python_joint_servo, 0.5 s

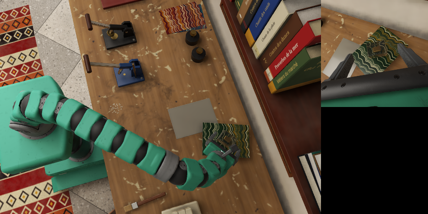R joints 25 23 10 8 40 24 88, 755 -323 165, 58 42 -70, 58 -81 0, 104. Torso joints 370. Camera 450 -434 1300, 8 28 -96, 96 -27 0
arm.servo_j([0.436, 0.406, 0.178, 0.143, 0.704, 0.419, 1.538])
arm.gripper.move(0.104)
torso.move(0.370)

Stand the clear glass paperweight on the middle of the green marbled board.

finish()
